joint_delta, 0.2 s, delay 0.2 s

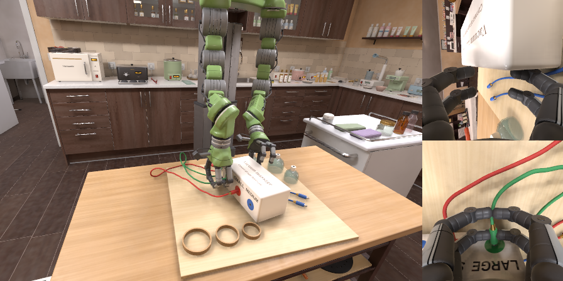R joints 32 14 25 57 140 117 -58, 491 -466 42, 0 -2 -100, -97 24 -1, 0, tips 19 -7 130, 18 7 130, -18 11 128, -18 -9 129. L joints -53 28 -10 65 134 31 -135, 546 -303 85, 73 -50 -46, -47 12 -87, 49, tips 19 32 131, 18 -33 132, -18 -33 132, -18 33 132. Torso joints 844. Base. Camera 947 -858 479, -72 56 -41, 60 80 5

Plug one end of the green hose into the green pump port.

R483488505510497510512500t499523478i500467467m500467473r500532470 L497505499494494498510502t500502501i500500501m500500501r500500501 B500500500
